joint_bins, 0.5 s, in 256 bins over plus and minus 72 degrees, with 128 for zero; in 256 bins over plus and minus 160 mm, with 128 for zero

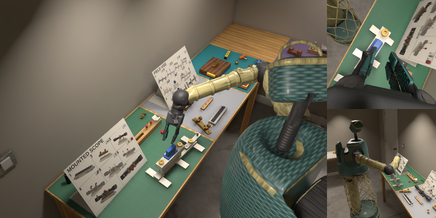R joints 84 42 86 117 95 65 132, 607 1 210, -11 38 -92, 86 50 10, 34. Torso joints 831. Base. Camera -196 679 1347, 59 -46 -66, -61 -79 1

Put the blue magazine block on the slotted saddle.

138 115 120 115 121 145 66 78 119 128 128 128
